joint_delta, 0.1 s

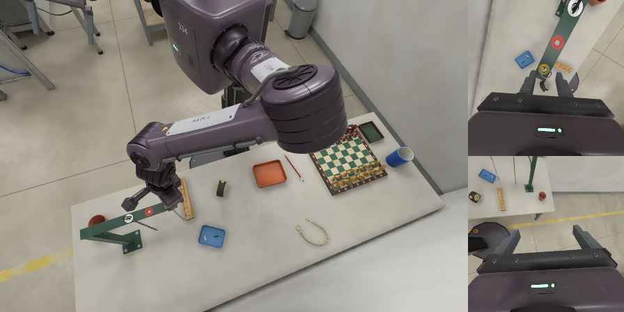R joints 20 104 26 142 -67 28 -89, 385 -206 612, 51 36 -78, 84 -41 36, 110. L joints -32 131 20 126 -52 10 -27, 419 286 374, 13 1 -99, 4 -100 0, 40. Torso joints 893. Base. Camera 383 522 1025, -29 -32 -90, -78 63 3

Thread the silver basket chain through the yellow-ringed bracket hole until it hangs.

R503498501502498501501500 L612456473549460503488500
